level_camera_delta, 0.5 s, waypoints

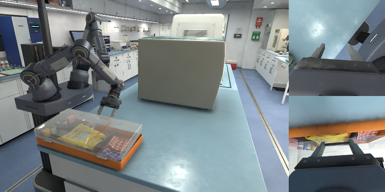R -227 485 957, -28 66 -69, 93 0 -37, 80. L -294 419 1282, -3 100 -8, -99 -4 -13, 79. Base. Camera 579, 1 34 94, 100 -2 0

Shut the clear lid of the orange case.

R501506504500500500490 L500500500 B500500500
